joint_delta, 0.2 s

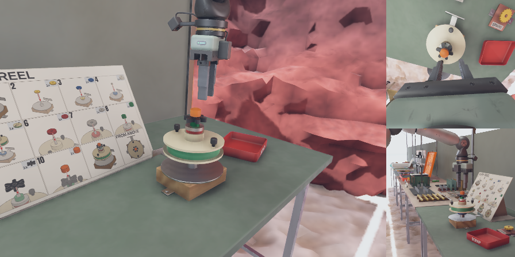R joints -11 31 -18 81 10 70 149, 611 -8 227, 0 0 -100, 40 -92 0, 41. Torso joints 479. Camera 243 425 333, 64 -69 -32, -72 -69 6

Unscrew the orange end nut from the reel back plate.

R477515487478511509587500
